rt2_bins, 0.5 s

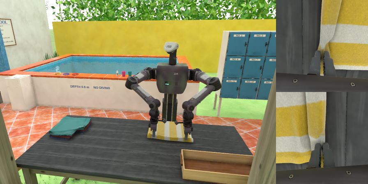R 491 -131 42, -5 0 -100, 100 0 -5, 5. L 501 129 43, -6 0 -100, -100 0 6, 6. Base. Camera 1828 -47 898, -93 -15 -34, -16 99 -1

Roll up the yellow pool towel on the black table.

0 127 127 130 127 118 128 244 127 128 130 128 117 128 242 128 128 128
